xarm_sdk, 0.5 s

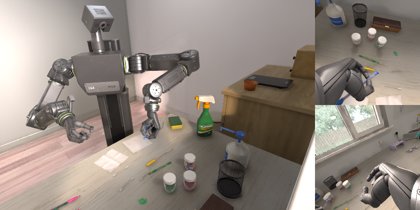R 529 43 179, 5 90 -44, 100 -6 -3, 7, tips 15 25 90, 15 54 92, 5 36 62, -9 33 55, -18 33 50. L 481 234 115, 30 -68 -67, -28 -73 62, 0, tips 16 -31 90, 16 -45 91, 5 -37 53, -8 -36 47, -19 -35 42. Camera 1087 270 537, -91 4 -42, 7 100 -5
right.set_servo_cartesian([529.2, 42.6, 178.8, -176.6, -64.0, 83.3])
right.set_gripper_position(74)
right.move_thumb(14.9, 25.4, 90.4)
right.move_index(15.1, 53.7, 92.0)
right.move_middle(5.1, 36.3, 62.4)
right.move_ring(-8.5, 33.4, 55.2)
right.move_little(-18.0, 32.8, 50.3)
left.set_servo_cartesian([480.9, 233.9, 114.6, 137.2, -24.4, 0.1])
left.set_gripper_position(0)
left.move_thumb(15.8, -31.3, 89.9)
left.move_index(15.8, -45.0, 91.2)
left.move_middle(5.2, -37.5, 52.9)
left.move_ring(-8.2, -35.7, 47.2)
left.move_little(-18.5, -35.0, 42.4)

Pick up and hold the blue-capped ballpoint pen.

right.set_servo_cartesian([526.1, 61.2, 165.5, -179.9, -59.8, 88.6])
right.set_gripper_position(72)
right.move_thumb(14.3, 25.2, 90.0)
right.move_index(15.0, 53.8, 92.1)
right.move_middle(5.1, 36.4, 61.7)
right.move_ring(-8.6, 33.8, 54.9)
right.move_little(-17.3, 32.3, 50.4)
left.set_servo_cartesian([515.6, 200.8, 107.9, 150.2, -32.6, -26.7])
left.set_gripper_position(5)
left.move_thumb(16.9, -42.2, 84.1)
left.move_index(18.6, -33.3, 82.6)
left.move_middle(5.2, -37.0, 53.2)
left.move_ring(-8.2, -35.8, 47.1)
left.move_little(-18.3, -35.0, 42.3)
